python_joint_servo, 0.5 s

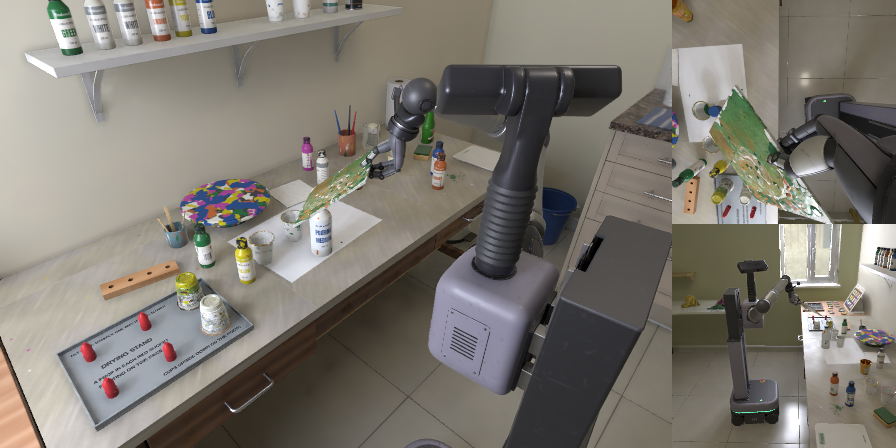R joints 152 61 73 117 -61 -92 -159, 410 -144 357, 75 43 -50, -37 -36 -86, 0, tips 15 32 104, 18 43 105, 4 42 104, -10 39 102. Torso joints 660. Base. Camera -107 563 784, 55 -63 -55, -76 -64 -2
arm.servo_j([2.654, 1.068, 1.271, 2.037, -1.062, -1.605, -2.767])
arm.gripper.move(0.000)
arm.move_thumb(0.015, 0.032, 0.104)
arm.move_index(0.018, 0.043, 0.105)
arm.move_middle(0.004, 0.042, 0.104)
arm.move_ring(-0.010, 0.039, 0.102)
torso.move(0.660)
base.move(0.000, 0.000, 0.000)

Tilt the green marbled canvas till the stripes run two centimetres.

arm.servo_j([2.657, 1.076, 1.272, 2.042, -1.062, -1.606, -2.768])
arm.move_thumb(0.018, 0.068, 0.081)
arm.move_index(0.015, 0.019, 0.091)
arm.move_middle(0.003, 0.040, 0.103)
arm.move_ring(-0.009, 0.035, 0.100)
base.move(0.075, 0.129, 0.226)
